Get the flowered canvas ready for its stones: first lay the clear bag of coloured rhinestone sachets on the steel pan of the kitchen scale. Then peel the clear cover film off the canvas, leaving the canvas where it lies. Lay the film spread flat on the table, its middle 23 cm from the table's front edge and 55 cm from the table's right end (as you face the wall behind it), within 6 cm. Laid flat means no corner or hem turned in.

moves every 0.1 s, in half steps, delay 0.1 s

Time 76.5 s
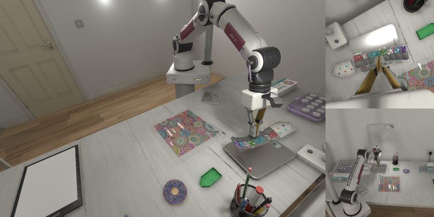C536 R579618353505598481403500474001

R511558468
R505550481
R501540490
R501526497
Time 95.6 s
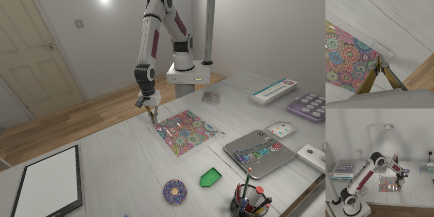C536 R474630403500600499404500527001

R558440483
R559440482
R558440483
R556442484
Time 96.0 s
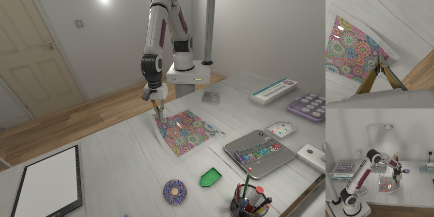C536 R484620400500600499404500527001

R539460490
R522478494
R506494499
hold
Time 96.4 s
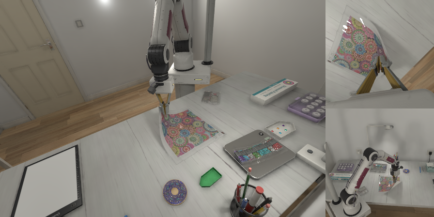C536 R491613398500600499404500527001

hold
R514466496
R530432491
R547404485
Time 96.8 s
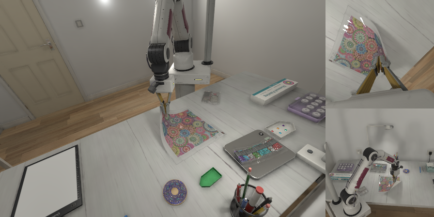C536 R492610398500600499404501527001

R550402486
R539430490
R520462495
hold
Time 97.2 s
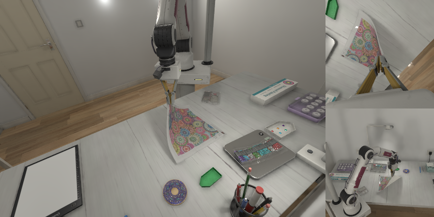C536 R500596396500600499404500527001

hold
R500500500
hold
R489518505
R469550510
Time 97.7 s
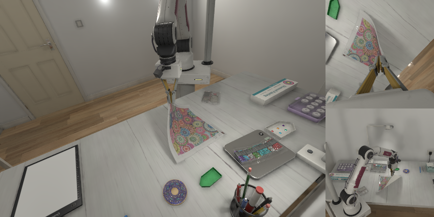C536 R500595396500600499404500527001

R448584515
R436604518
R434606519
R436604518
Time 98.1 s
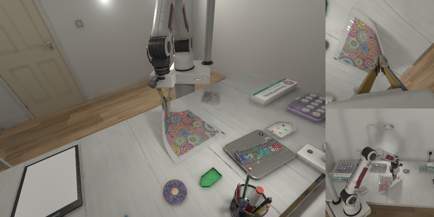C536 R492608398501600500404501527001

R446594515
R456586513
R475572509
R492556502
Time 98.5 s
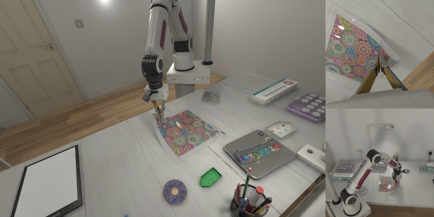C536 R483624400501600500404501527001

R511538495
R526518493
R536502490
R540490489
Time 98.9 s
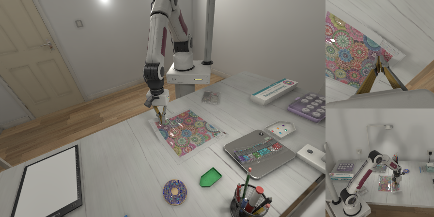C536 R485630400500600499404500527001

R542484488
R544480487
R536484490
R524490493
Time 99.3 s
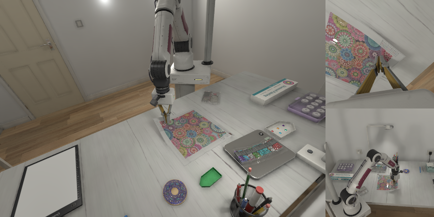C536 R492628398500600499404500527001

hold
hold
hold
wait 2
R483514506
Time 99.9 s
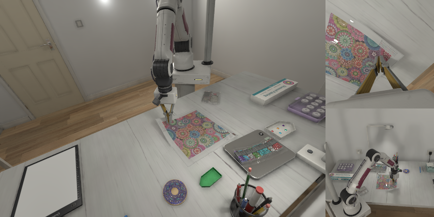C536 R494627397500600499404500527001

R464530510
R445542517
R436544518
R434532519
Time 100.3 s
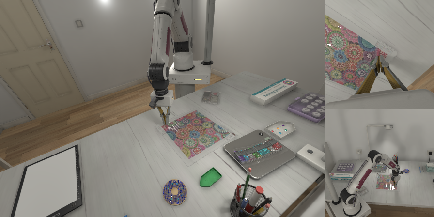C536 R488631399501600499404501527001

R436524518
R438512517
R442506517
R450502514
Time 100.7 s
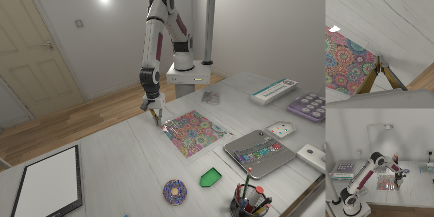C536 R477635402501600499404501527001

R459502514
R470500509501500502500
R478500506
R488500503
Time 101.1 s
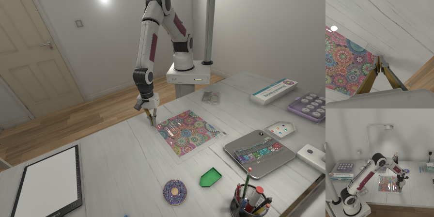C536 R471635404500600499404500527001

hold
hold
hold
R566428481
R631356461
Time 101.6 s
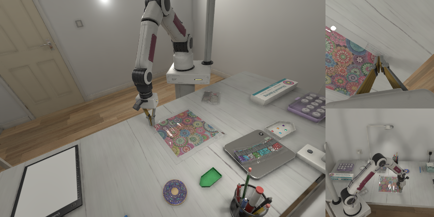C536 R470635404500600500404500527001

R665310452
R637332463
R591380477
R546434488
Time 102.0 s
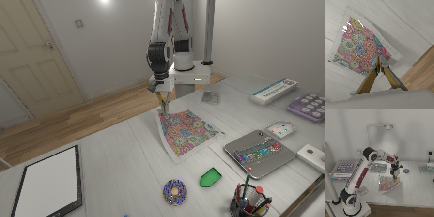C536 R493608397499600499404499527001

hold
hold
hold
R500500500
hold
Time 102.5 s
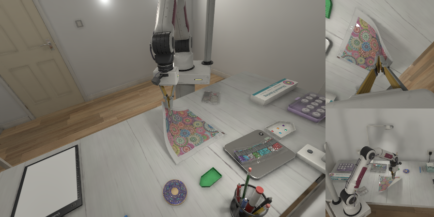C536 R497603396500600500404500527001

hold
R476536507
R452574513
R433608520
R430616520
R436612518
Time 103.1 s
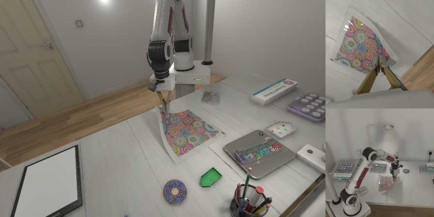C536 R491612398500600500404500527001

R445602517
R459584514
R472564508
R486540504
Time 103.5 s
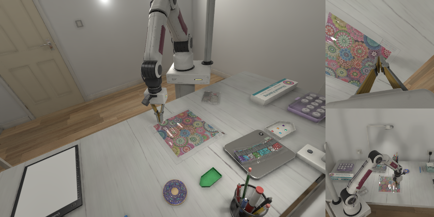C536 R481629401500600500404500527001

hold
hold
hold
R500500500
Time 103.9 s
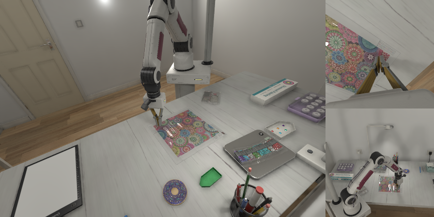C536 R479634401500600500404500527001

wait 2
R557422481
R614346465
R655290454
R633316465
R594362477
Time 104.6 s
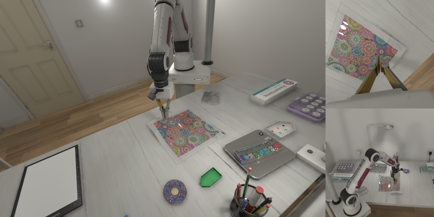C536 R493616397499600499404499527001

R549422488
R521464496
hold
hold
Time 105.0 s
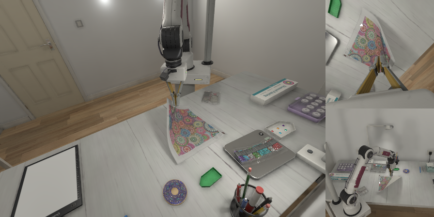C536 R505598394499600499404500527001

R500500500
hold
hold
hold
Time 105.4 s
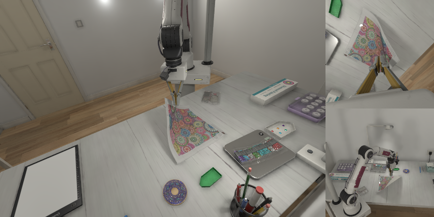C536 R505598394500600500404500527001

R481542507491500501500
R462584514480500503500
R443628521473500505500
R435642524471500506500
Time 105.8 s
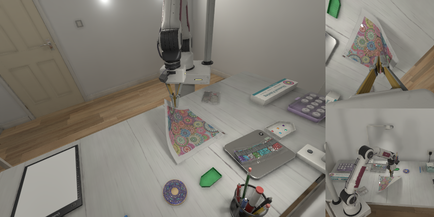C536 R503603395500600496404501527001

R434640522478500506500
R442624520
R458588512
R480542505
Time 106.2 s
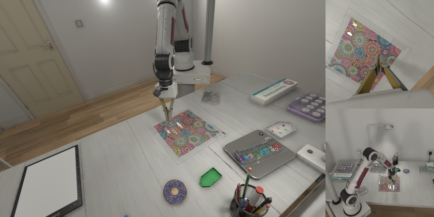C536 R492626398497599483404502527001

R520452495
R559366482
R589300473
R587302477
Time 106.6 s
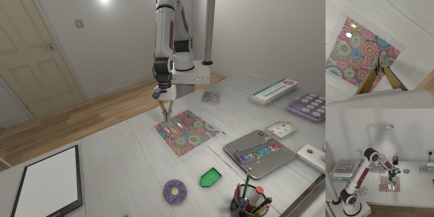C536 R493623398496598482404501527001

R565338483
R532418494
R498512501
R472592508
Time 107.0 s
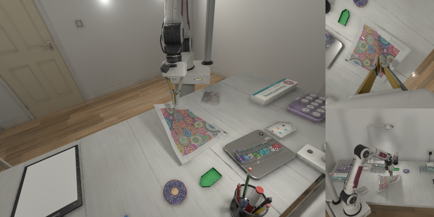C536 R505596395496598482404501527001

R454644512
R450656514
R453650515
R463618513
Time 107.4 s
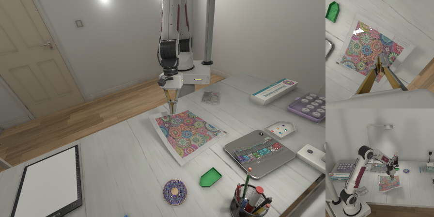C536 R499614396497598483404501527001

R475578509
R504500500
R544406487
R580324477
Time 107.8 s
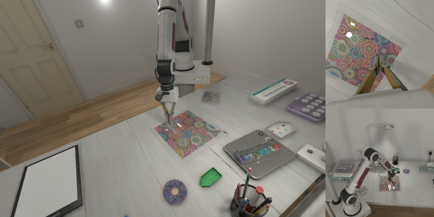C536 R494629398497598483404501527001

R594290473
R576318479
R551368487
R526426493
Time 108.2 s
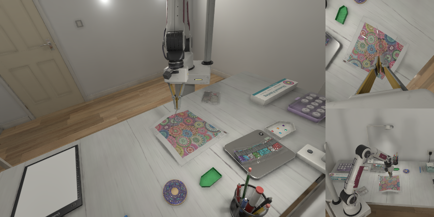C536 R507600394496598482404501527001

R512466497
hold
hold
hold
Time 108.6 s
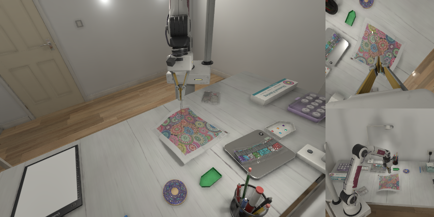C536 R511591393496598482404501527001

hold
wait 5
R502496499
R514476496501500497500
R528454492
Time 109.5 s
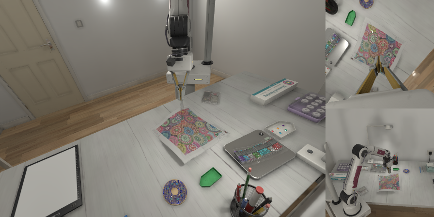C536 R511591393496598482404501527001

R541436491500500496500
R549428488498498497500
R555426487492498498500
R561426484485500498500
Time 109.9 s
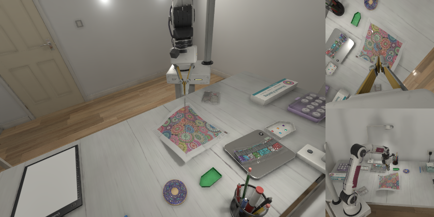C536 R516582392498598482404503527001

R561428484482500497500
R556434484483500496500
R540454489
hold
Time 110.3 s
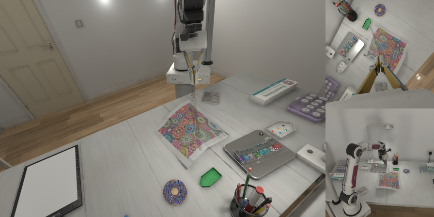C536 R526570389499597474404506526001

hold
hold
hold
hold
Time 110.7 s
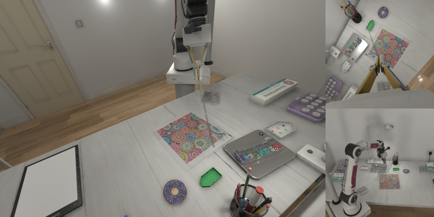C536 R529567389500596472404507526001

R500500500
hold
hold
hold
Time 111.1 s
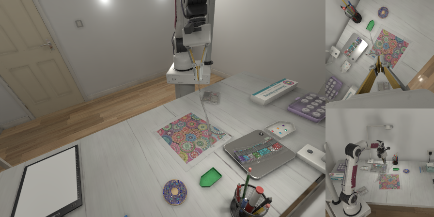C536 R529567389500596472404507526001

hold
hold
hold
hold
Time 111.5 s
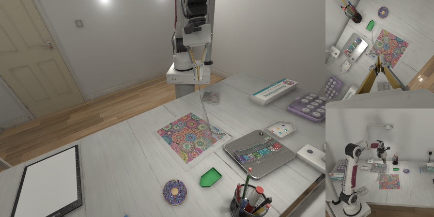C536 R529567389500596472404507526001

hold
hold
hold
hold
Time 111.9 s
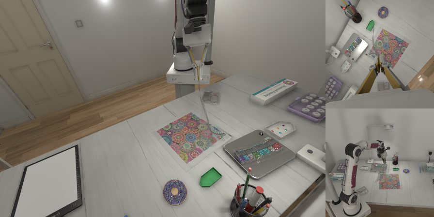C536 R529567389500596472404507526001

hold
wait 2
R475510525504500502500
R449520550508500502500
R429532575511500503500
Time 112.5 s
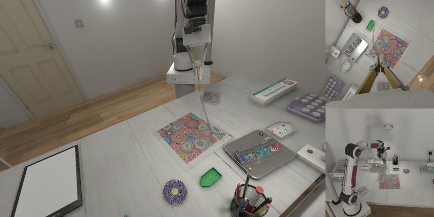C536 R528567389500596472404507526001

R425540584512500504500
R427550587514500503500
R429554584514500503500
R435542573
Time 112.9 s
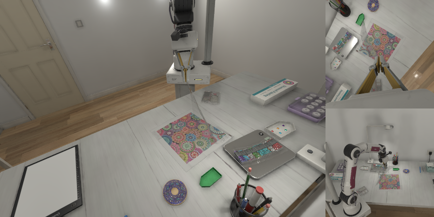C536 R516573402498598478403504526001

R442524562507502503500
R460508539
R479502520
R494502506501500502500
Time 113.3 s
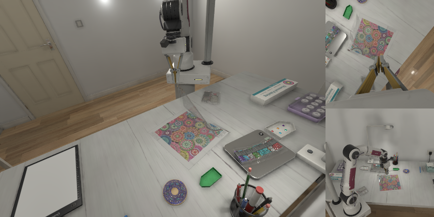C536 R506579413497598482404502527001

hold
R500500500
hold
hold
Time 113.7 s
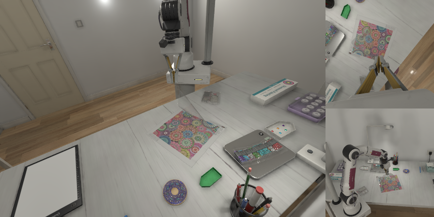C536 R505579414496598483404501527001

hold
hold
hold
hold
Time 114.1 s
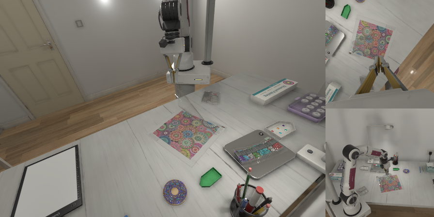C536 R505579414497598483404501527001

hold
hold
hold
R524486471496500500500
R548470440492500498500
